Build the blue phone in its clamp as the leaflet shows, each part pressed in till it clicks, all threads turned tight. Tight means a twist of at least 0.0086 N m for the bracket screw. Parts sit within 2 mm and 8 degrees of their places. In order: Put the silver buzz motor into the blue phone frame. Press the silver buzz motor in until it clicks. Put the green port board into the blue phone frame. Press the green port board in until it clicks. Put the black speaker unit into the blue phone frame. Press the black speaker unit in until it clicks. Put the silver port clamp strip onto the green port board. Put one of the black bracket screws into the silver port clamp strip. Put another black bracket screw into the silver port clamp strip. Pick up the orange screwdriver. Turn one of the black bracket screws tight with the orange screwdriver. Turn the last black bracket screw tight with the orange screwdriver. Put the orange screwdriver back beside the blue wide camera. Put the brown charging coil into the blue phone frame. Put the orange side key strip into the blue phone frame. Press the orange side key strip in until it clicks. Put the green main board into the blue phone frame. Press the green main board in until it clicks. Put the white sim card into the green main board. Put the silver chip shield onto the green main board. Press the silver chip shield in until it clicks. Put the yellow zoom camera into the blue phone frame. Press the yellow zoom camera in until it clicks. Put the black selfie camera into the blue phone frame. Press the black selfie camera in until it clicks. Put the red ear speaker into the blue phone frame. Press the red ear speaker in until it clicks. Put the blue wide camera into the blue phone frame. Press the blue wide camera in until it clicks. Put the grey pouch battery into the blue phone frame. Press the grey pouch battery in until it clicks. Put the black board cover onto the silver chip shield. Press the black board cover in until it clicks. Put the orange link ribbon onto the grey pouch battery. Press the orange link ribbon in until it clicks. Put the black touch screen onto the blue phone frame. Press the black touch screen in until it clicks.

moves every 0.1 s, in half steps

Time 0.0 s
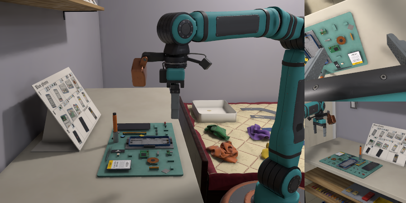C517 R516562433500600500492500400110

R502498502
R505498512500510500500
R508500529500526500500
R513502555500550500500
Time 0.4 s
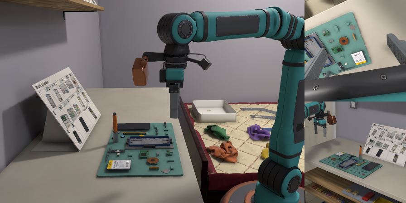C517 R517562436500600500483500401110

R517506578500574500500
R521506594500588502500
R522508600501596502500
R524506603500596500500
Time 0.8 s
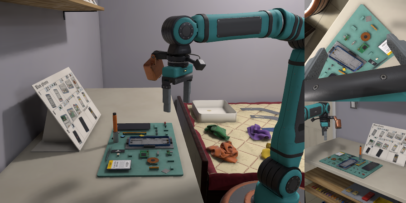C517 R520563452500600500436500424110

R522508602500596500500
R521508602500596500500
R521508601502596501500
R520508591503586499500
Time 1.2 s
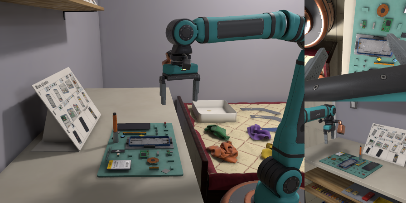C517 R523565469500600499404499472110

R517506575503570499500
R511504550502546498500
R505502525502524500500
hold
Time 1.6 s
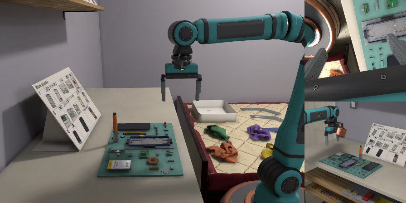C517 R525566478500600500400500499110

R502498502
R502496500500500500500
hold
R502498502
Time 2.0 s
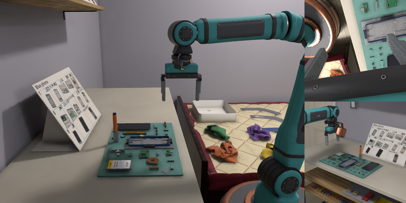C517 R525566478500600500400500499110

R502498504 B500501500
R502498506 B500502500
R502498508 B500504500
R502498510 B499505500
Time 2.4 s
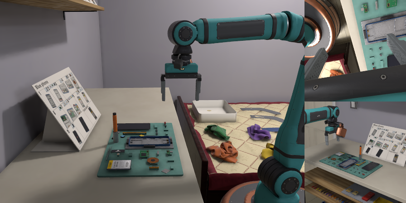C517 R525566478500600500400500499110

R502498514 B499506500
R502498516 B499507500
R502498520 B500509500
R502498520 B499510500
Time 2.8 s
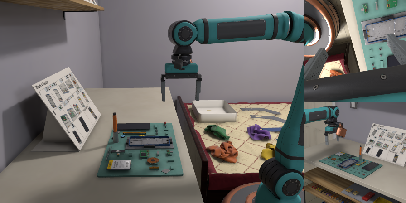C517 R525566477500600500400500499110

R502498524 B499511500
R502498526 B499511500
R502498528 B499512500
R502498532 B499513500
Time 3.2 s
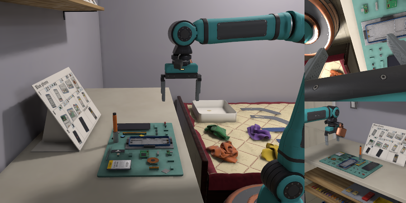C517 R525566477500600500400500499110

R502498532 B499514500
R502498534 B498515500
R502498536 B498516500
R504498538 B498516499
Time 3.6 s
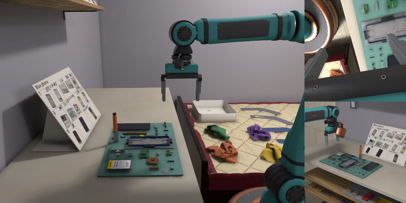C517 R525566477500600500400500499110

R501498540 B499516499
R502498540 B499517500
R502498540 B499518500
R502498540 B498518500
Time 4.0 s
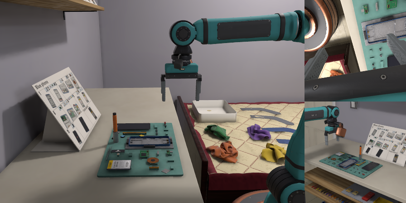C517 R525566477500600500400500499110

R502498542 B498517500
R502498542 B498517500
R502498542 B499518500
R502498540 B499518500
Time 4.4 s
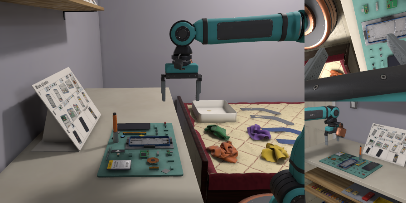C517 R525566477500600500400500499110

R502498540 B498518500
R502498540 B498517500
R502498540 B498517500
R502498540 B499516500
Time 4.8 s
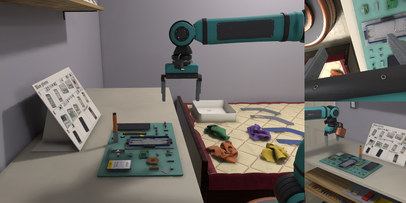C517 R525566477500600500400500499110

R502498538 B499516499
R502496536 B499515499
R502498534 B498515500
R502498532 B498514500
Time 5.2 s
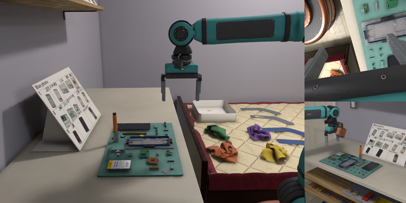C517 R525566477500600500400500499110

R502498532 B499513500
R502498530 B499512500
R502498528 B499511500
R502498524 B499510500
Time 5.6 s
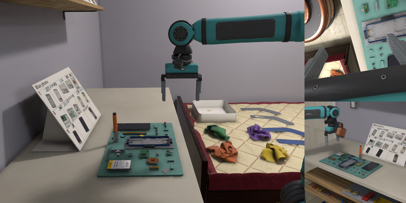C517 R525566477500600500400500499110

R502498522 B499509500
R502500518 B499509500
R502498516 B500507500
R502498514 B500506500
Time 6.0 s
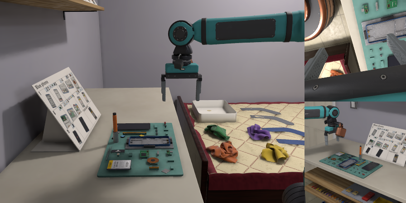C517 R525566477500600500400500499110

R502498512 B500505500
R504498508
B500502500
R502498504
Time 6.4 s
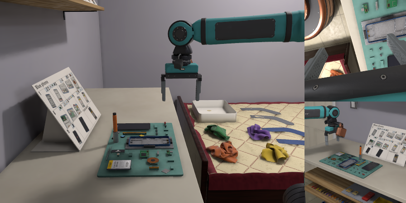C517 R525566477500600500400500499110

hold
hold
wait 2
E505499
E523495
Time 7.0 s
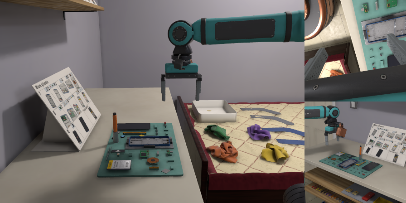C517 R525566477500600500400500499110

E551490
E585483
E616477
E640472
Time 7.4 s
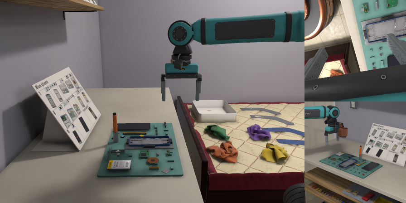C517 R525566477500600500400500499110

E655469
E660468
E655469
E640472
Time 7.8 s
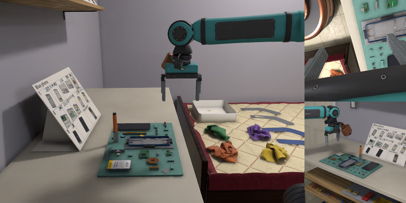C517 R525566478500600500400500499110

E616477
E585484
E550491
hold
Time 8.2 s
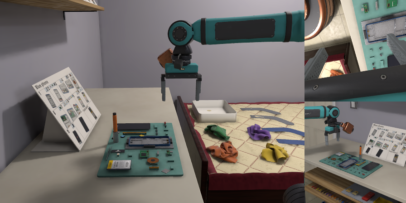C517 R525566478500600500400500499110

hold
hold
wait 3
E497502
E481516
